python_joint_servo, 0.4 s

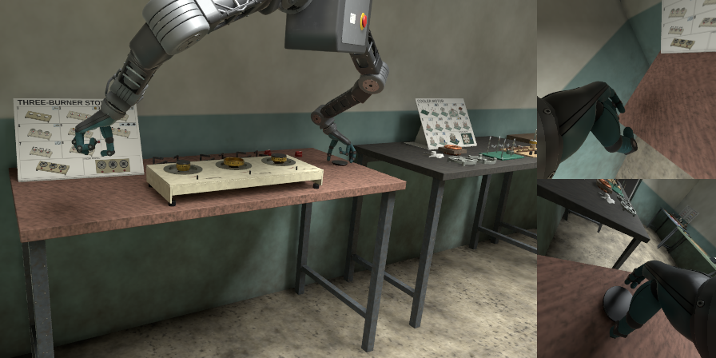R joints -29 38 19 71 21 -85 135, 103 -682 26, 0 0 -100, -91 -41 0, 86, tips 15 -4 125, 24 97 125, 7 97 126, -10 40 66. L joints 28 70 -62 106 21 -53 82, 486 399 176, 0 -1 -100, -92 -39 0, 18, tips 17 -24 106, 17 -71 107, 6 -43 74, -10 -40 66. Torso joints 589. Base. Camera -439 1311 490, 39 -88 -27, -90 -42 6
right.servo_j([-0.503, 0.669, 0.326, 1.246, 0.367, -1.488, 2.353])
right.gripper.move(0.086)
right.move_thumb(0.015, -0.004, 0.125)
right.move_index(0.024, 0.097, 0.125)
right.move_middle(0.007, 0.097, 0.126)
right.move_ring(-0.010, 0.040, 0.066)
left.servo_j([0.489, 1.222, -1.084, 1.856, 0.365, -0.919, 1.428])
left.gripper.move(0.018)
left.move_thumb(0.017, -0.024, 0.106)
left.move_index(0.017, -0.071, 0.107)
left.move_middle(0.006, -0.043, 0.074)
left.move_ring(-0.010, -0.040, 0.066)
torso.move(0.589)
base.move(0.000, 0.000, 0.000)

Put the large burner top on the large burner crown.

right.servo_j([-0.456, 0.664, 0.299, 1.175, 0.350, -1.449, 2.344])
right.gripper.move(0.085)
right.move_thumb(0.015, -0.001, 0.125)
right.move_index(0.024, 0.095, 0.125)
right.move_middle(0.007, 0.094, 0.125)
right.move_ring(-0.010, 0.041, 0.065)
left.gripper.move(0.019)
